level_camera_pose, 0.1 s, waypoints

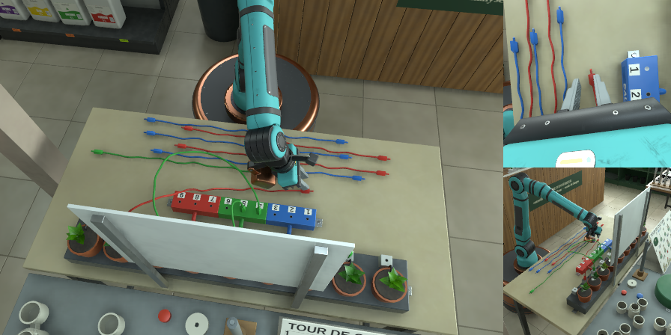R 129 969 491, 50 87 -1, -2 0 -100, 25. Camera 1023, -2 87 48, 100 2 0
R532742373550587499498500400025

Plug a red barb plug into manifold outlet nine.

R533751371550587497494500400025
